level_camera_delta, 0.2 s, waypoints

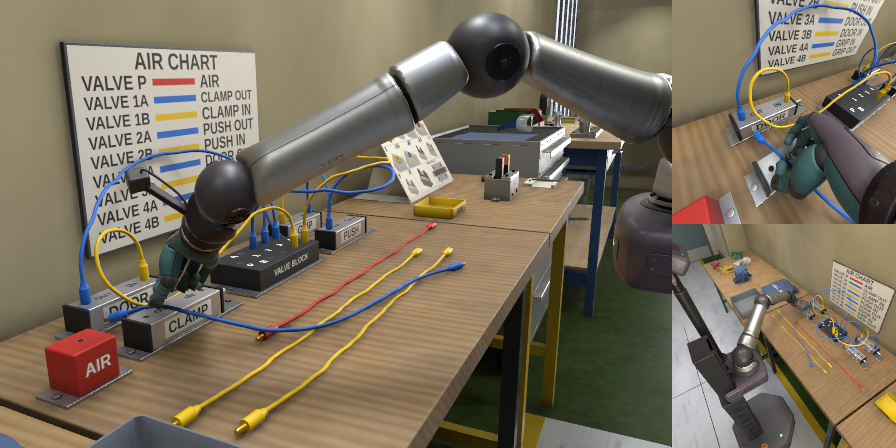R -264 306 799, -48 88 -8, -17 0 99, 14, tips 17 26 106, 18 67 108, 6 43 75, -10 40 66, -22 39 60. Base. Camera 366, 0 24 97, 100 2 0

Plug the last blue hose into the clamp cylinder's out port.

R499515499500502500500t500500500i500500500m500500499r500500500l500500500 B500500500
